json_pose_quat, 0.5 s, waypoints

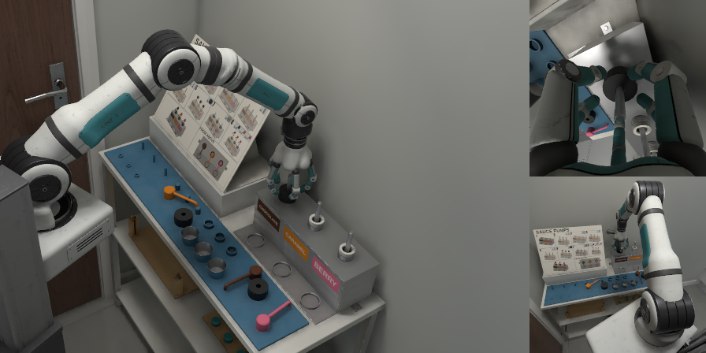R 645 -272 171, 0 0 -100, -13 -99 0, 59, tips 0 -38 147, 35 -13 147, 23 29 147, -19 32 147, -36 -9 147. Base. Camera -564 -906 1330, 66 39 -64, 57 -82 9
{"arm": {"position": [0.645, -0.272, 0.171], "rotation": [0.001, -0.998, 0.067, 0.001], "gripper": 0.059, "thumb": [0.000, -0.038, 0.147], "index": [0.035, -0.013, 0.147], "middle": [0.023, 0.029, 0.147], "ring": [-0.019, 0.032, 0.147], "little": [-0.036, -0.009, 0.147]}, "base": [0.000, 0.000, 0.000]}

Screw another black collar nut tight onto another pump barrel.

{"arm": {"position": [0.588, -0.228, 0.274], "rotation": [0.000, -0.986, -0.166, -0.001], "gripper": 0.062, "thumb": [0.000, -0.039, 0.147], "index": [0.037, -0.013, 0.147], "middle": [0.023, 0.031, 0.147], "ring": [-0.023, 0.032, 0.147], "little": [-0.038, -0.011, 0.147]}}
